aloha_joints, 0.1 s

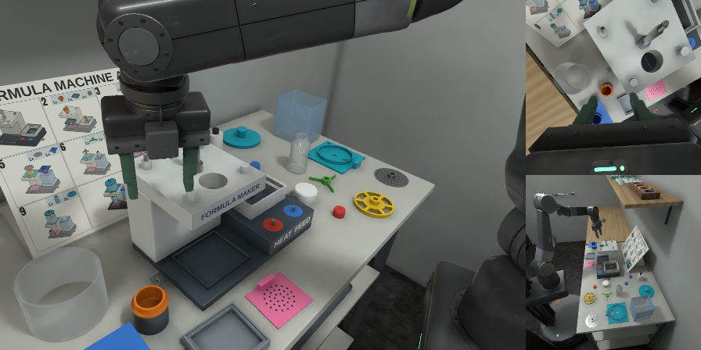R joints -35 33 71 -9 74 78, 561 227 240, 11 -10 -99, -66 -75 1, 59. Torso joints 425. Base. Camera 286 524 516, 34 -77 -54, -88 -46 9
[-0.602, 0.583, 1.244, -0.152, 1.286, 1.367, 0.54, 0.425, 0.000, 0.000, 0.000]

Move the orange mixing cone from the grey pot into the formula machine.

[-0.663, 0.650, 1.260, -0.178, 1.212, 1.504, 0.54, 0.425, 0.000, 0.000, 0.000]
